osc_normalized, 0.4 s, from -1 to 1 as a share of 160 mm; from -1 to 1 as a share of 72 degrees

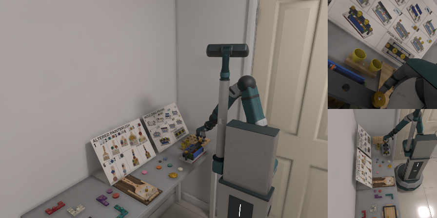R 173 433 83, 0 0 -100, 29 96 0, 18, tips 15 25 124, 14 72 125, 6 43 74. Base. Camera -1172 -299 870, 74 59 -33, 61 -79 -3

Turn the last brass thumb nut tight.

[0.012, 0.030, -0.001, 0.000, 0.000, 0.000, 0.68, 0.000, 0.000, 0.000, 0.005, -0.015, -0.002, 0.000, 0.000, 0.000, -0.002, 0.000, 0.001]
